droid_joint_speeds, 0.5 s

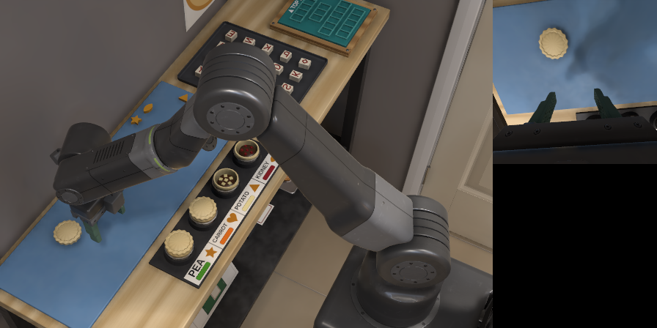R joints -21 49 76 0 56 23, 606 141 79, 0 0 -100, -3 -100 0, 66. Torso joints 508. Base. Camera 13 663 1226, 29 -54 -79, -88 -48 0

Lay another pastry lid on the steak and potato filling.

[0.01, 0.35, -0.63, 0.00, 0.28, -0.04, 0.40, 0.000, 0.000, 0.000, 0.000]
